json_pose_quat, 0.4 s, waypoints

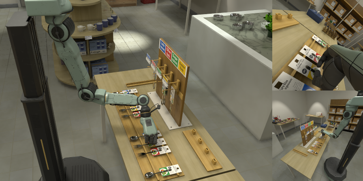R 543 -252 38, 1 -3 -100, 8 -100 3, 2, tips 22 41 129, 24 72 131, 8 53 90, -13 48 80. Base. Camera 227 -1398 1201, 15 82 -55, 99 -17 2
{"arm": {"position": [0.543, -0.252, 0.038], "rotation": [0.015, 0.999, 0.042, 0.002], "gripper": 0.002, "thumb": [0.022, 0.041, 0.129], "index": [0.024, 0.072, 0.131], "middle": [0.008, 0.053, 0.090], "ring": [-0.013, 0.048, 0.080]}, "base": [0.000, 0.000, 0.000]}

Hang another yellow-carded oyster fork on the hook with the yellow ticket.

{"arm": {"position": [0.544, -0.252, 0.018], "gripper": 0.000, "thumb": [0.022, 0.045, 0.129], "index": [0.024, 0.068, 0.131], "middle": [0.008, 0.053, 0.089], "ring": [-0.014, 0.049, 0.079]}, "base": [0.001, 0.000, 0.000]}
